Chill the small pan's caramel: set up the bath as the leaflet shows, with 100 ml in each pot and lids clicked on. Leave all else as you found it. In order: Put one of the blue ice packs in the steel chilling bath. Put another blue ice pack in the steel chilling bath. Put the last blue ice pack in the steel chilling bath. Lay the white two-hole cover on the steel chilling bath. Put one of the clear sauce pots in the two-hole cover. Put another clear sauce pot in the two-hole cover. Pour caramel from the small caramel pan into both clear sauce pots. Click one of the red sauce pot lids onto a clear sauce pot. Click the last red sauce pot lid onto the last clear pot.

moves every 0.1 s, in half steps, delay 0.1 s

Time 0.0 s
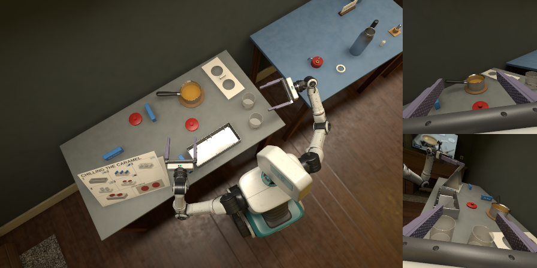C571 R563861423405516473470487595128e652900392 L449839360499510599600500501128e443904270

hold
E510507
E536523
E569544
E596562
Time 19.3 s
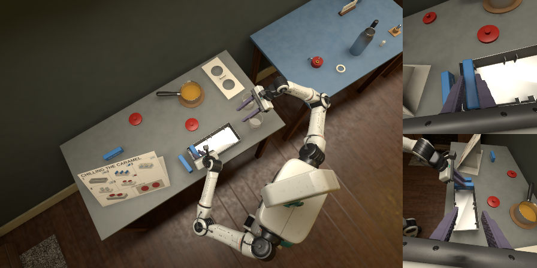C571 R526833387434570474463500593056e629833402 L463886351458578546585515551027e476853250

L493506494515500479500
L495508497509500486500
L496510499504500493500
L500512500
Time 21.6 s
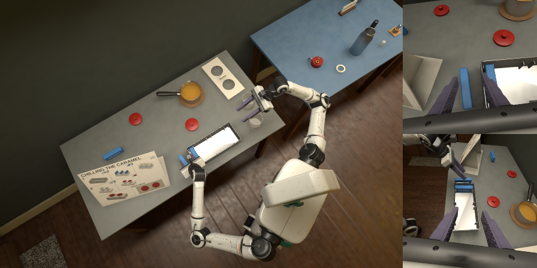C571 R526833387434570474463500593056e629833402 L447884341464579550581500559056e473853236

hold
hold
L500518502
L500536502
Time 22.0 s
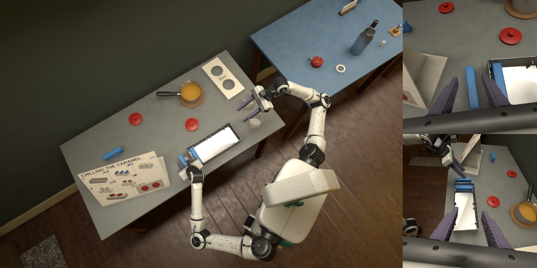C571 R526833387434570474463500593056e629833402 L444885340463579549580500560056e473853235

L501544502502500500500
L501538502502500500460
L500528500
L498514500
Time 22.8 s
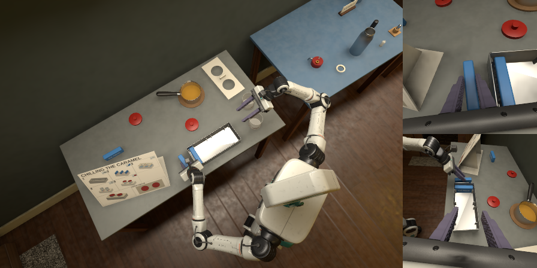C571 R526833387434570474463499593056e629833402 L444895340463579549580500560027e475858234

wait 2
L505458503
L514416509500500498500
L528400521503502497500
L543414528503502497500
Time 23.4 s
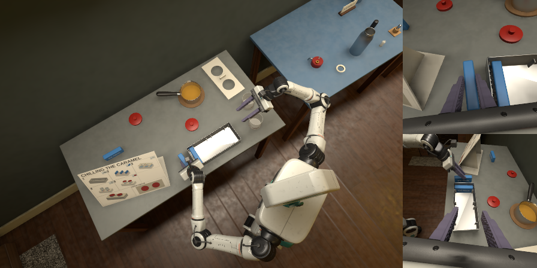C571 R526833387434570474463500593056e629833402 L446887341464579550580499560027e474854235

L550424532503502497500
L559430538505504495500
L570436545506504493500
L578448551506504491500
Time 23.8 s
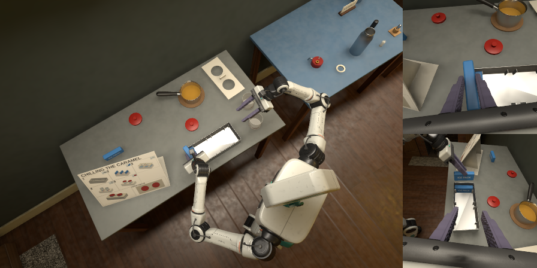C571 R526833387434570474463500593056e629833402 L456870348467579552581495558027e473848245

L584474555506504491500
L584500555506504491500
L578524551506504493500
L571542547506504493500
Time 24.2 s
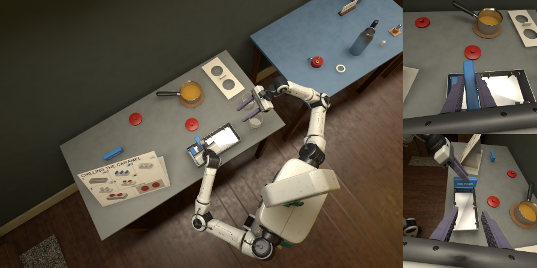C571 R526833387434570474463500593056e629833402 L474863360474578556582488556027e476845257

L551554535505504495500
L532556520
L515534508502502499500
L505510503
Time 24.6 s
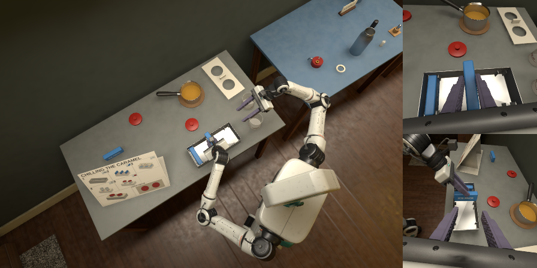C571 R526833387434570474463500593056e629833402 L486874367478578559583483553027e481852261

hold
hold
L500520498
L501538496
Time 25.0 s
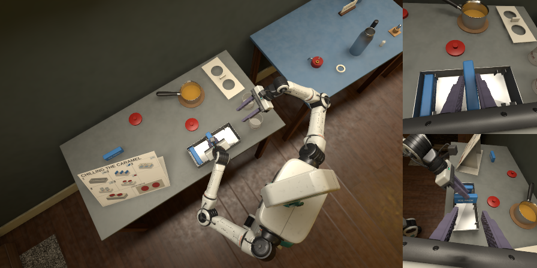C571 R526833387434570474463500593056e629833402 L486876368478577560583482553027e481853261

L499542496
L499532498
L498522500
L498514500
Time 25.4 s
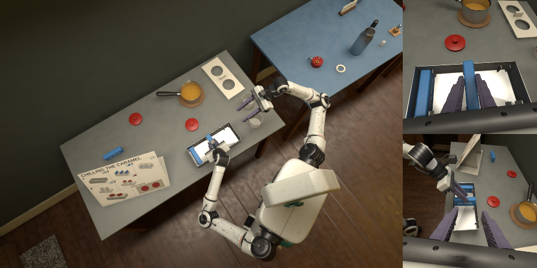C571 R526833387434570474463500593056e629833402 L486884367478577560583482553027e482857259

L497506497
L495502495498502501500
L500504500493502511500
L505504503487500522500
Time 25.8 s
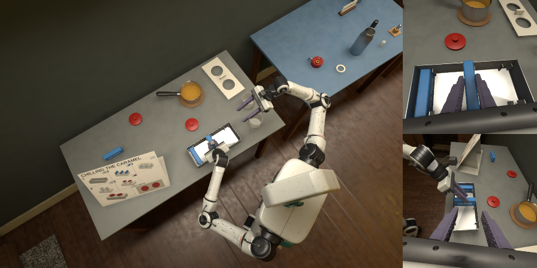C571 R526833387434570474463500593056e629833402 L486886367478578559584483552027e482857258

L507508504486500523500
L505510503491500514500
L504512501497500505500
L502512500500500502500
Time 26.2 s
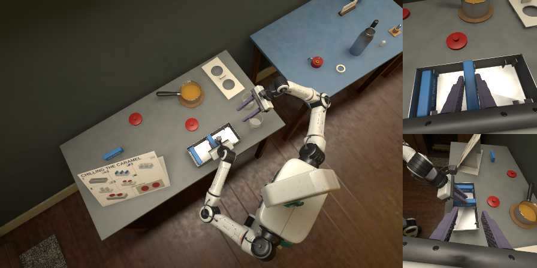C571 R526833387434570474463500593056e629833402 L487888368468579552585499553027e484855264

L502518500
L502524500
L500524500
L500518500
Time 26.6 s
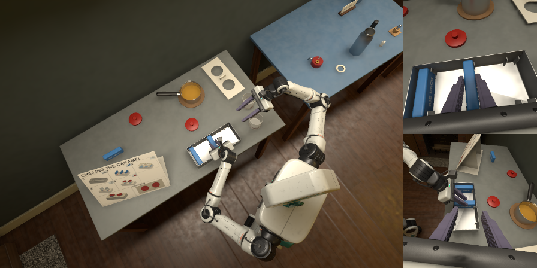C571 R526833387434570474463500593056e629833402 L488892368467579552585500553027e485856264

L500510500
hold
hold
L500500500500500500515
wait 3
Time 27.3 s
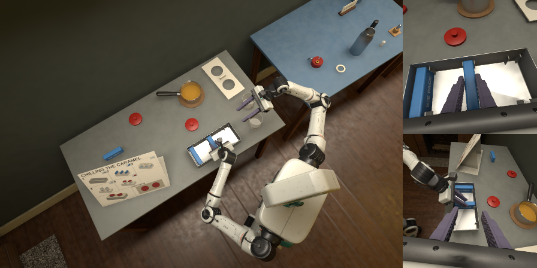C571 R526833387434570474463500593056e629833402 L487894368467578553585500553027e485857263

hold
hold
L502494500
L500462500
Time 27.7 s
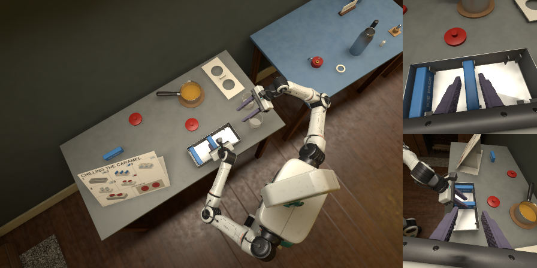C571 R526833387434570474463500593056e629833402 L487894368467578553585500553042e485857263

L499430496
L493432468500506500500e479482485
L487454440500512500500
L480472417500514500500
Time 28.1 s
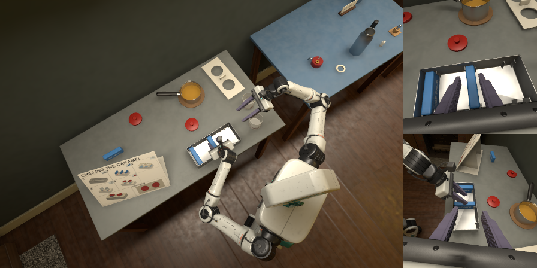C571 R526833387434570474463500593056e629833402 L487883365468578553586500552042e483854263

L479478407500516500500
L480482403500518500500
L480484403502518500500
L480484403502516500500
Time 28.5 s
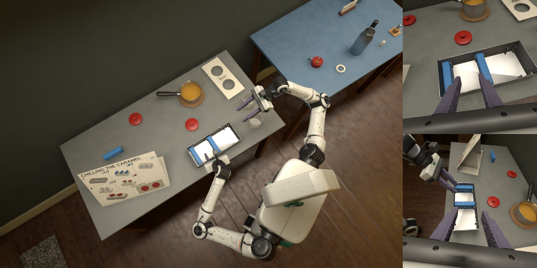C571 R526833387434570474463500593056e629833402 L483877346474578557591500541042e475854243

L480484403500516500500
L480484403500518500500
L480482403500518500500
L482482403500516500500
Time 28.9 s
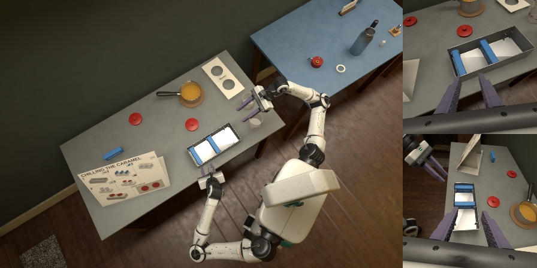C571 R526833387434570473463500593056e629833402 L479873325481577561596500529042e472852218

L481482405500516500500
L479484405500518500500
L480484403500518498500
L480482403502518499500
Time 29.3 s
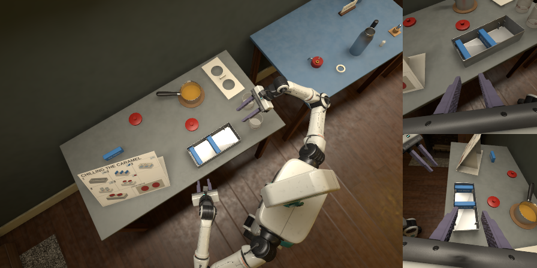C571 R526833387434570473463500593056e629833402 L474869304489576564599500517042e478844191

L480482403502518500500
L480482403500516500500
L482484410500516500500
L488488444
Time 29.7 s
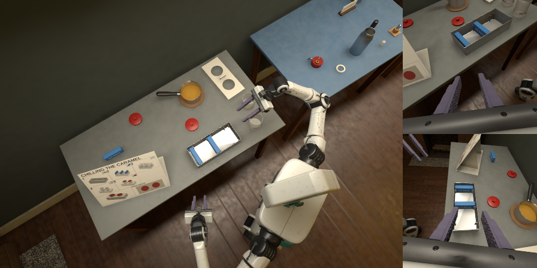C571 R526833387434570473463500593056e629833402 L470865283498575566600500504042e493827168

L496496481500504500500
hold
hold
hold
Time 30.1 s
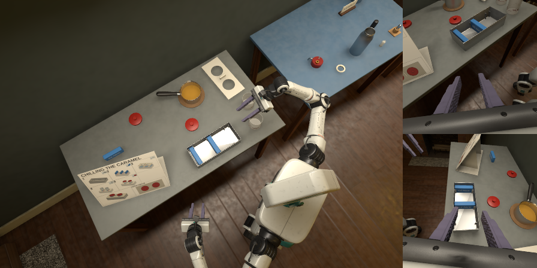C571 R526833387434570474463500593056e629833402 L468864276500575566600500499042e499818163

hold
B502500503
B509500512
B518500524
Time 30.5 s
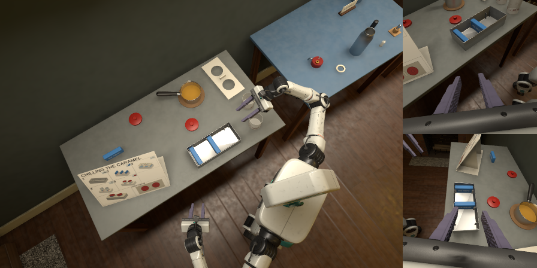C571 R525833387434570473462499592056e628833403 L468864275500575566600500500042e499818163

B527501537
R496502501 L498502499 B535502548
R496500499 B542502558
R496500499 B548503566
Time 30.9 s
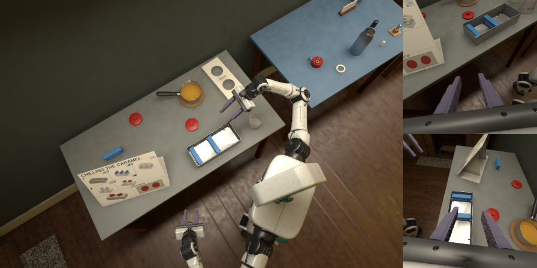C571 R500833384437570465451499587056e605833412 L457863267492575565599500512042e501818159

B552503572
B555504575
R499500497 L499500497 B555504576
B554504574
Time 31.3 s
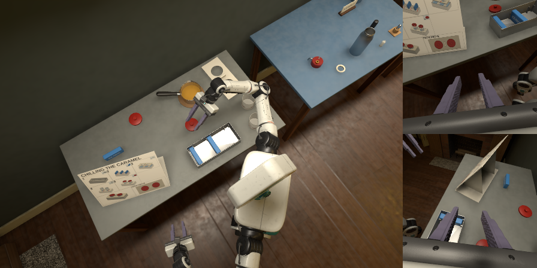C571 R456833373447570452433500574056e554834422 L441864249478575562594500534042e507818154

B551503571
B547503565
B541503558
L501500501 B535502548
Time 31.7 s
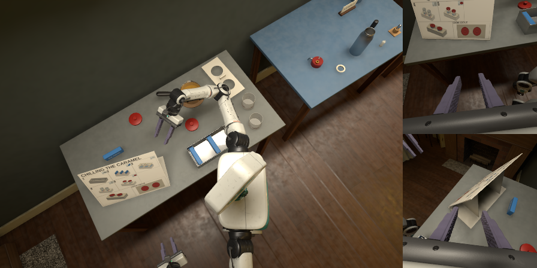C571 R418833353458570442419500559056e502834422 L429864228465575556585500553042e514818149

R503498500 B527501537
R503498503 B518500525
L501498502 B508500512
R504498505 L501498502
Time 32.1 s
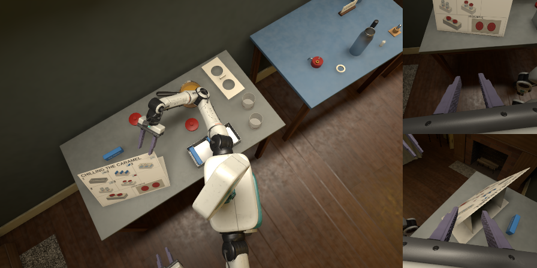C571 R401833341464570438413500550056e474834417 L424864218460575552579500561042e518818148

hold
hold
hold
R499500498
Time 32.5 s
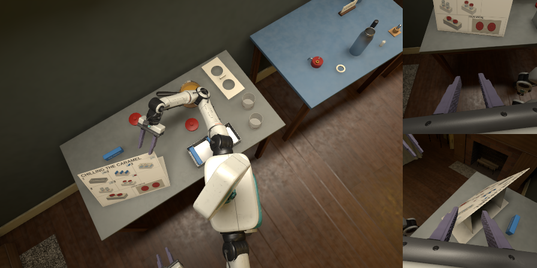C571 R402833341464570438414500550056e474833417 L425864218460575552579500561042e518819148

hold
hold
R454504509502510499500
R409510517503518497500
R390518520503522495500
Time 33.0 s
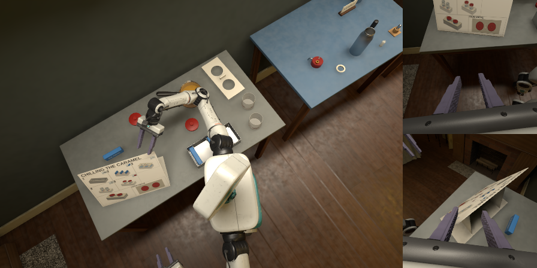C571 R398833342462570440415500553056e471834415 L425863218460575552579500561042e518819148

R391526521505522496500
R400534519505522496500
R407544519503520497500
R410554519504520499500
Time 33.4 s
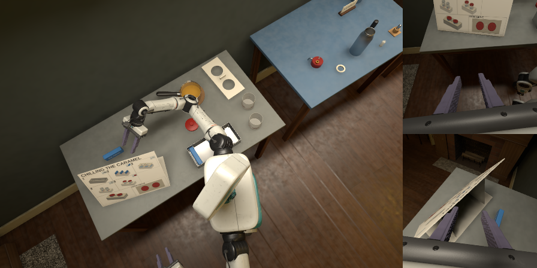C571 R375839346457574448424501565056e456837407 L425864218460575552579500561042e518819148

R413564519504520499500
R416572517503518497500
R420578516503518497500
R426580516504516499500
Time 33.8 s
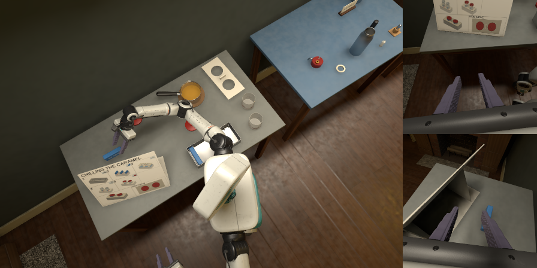C571 R356852349452576456433501575056e449840400 L425864218460575552579500561042e518819148

R433580516504516499500
R437582515502516499500
R437586515502514499500
R436590513504514499500
